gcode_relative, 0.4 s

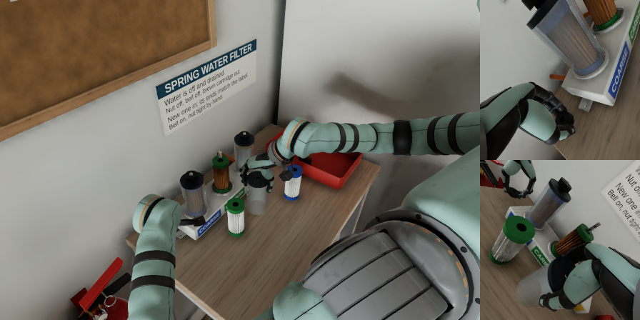R 463 63 92, 0 0 -100, 88 48 0, 51, tips 12 7 104, 18 70 105, 3 71 105. L 489 317 40, 0 0 -100, -99 14 0, 20, tips 13 -23 104, 17 -55 105, 4 -56 104. Base. Camera -13 420 670, 65 -42 -64, -55 -84 -1

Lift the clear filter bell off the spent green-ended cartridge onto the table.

T1 G91 G1 X0.0 Y0.2 Z-5.5 A0.0 B-0.2 C0.0 S35.5
T1 M100 (thumb) 0.0 -2.9 1.0
T1 M100 (index) -0.6 1.2 0.4
T2 G91 G1 X0.0 Y0.0 Z0.0 A0.0 B0.0 C0.0 S5.9
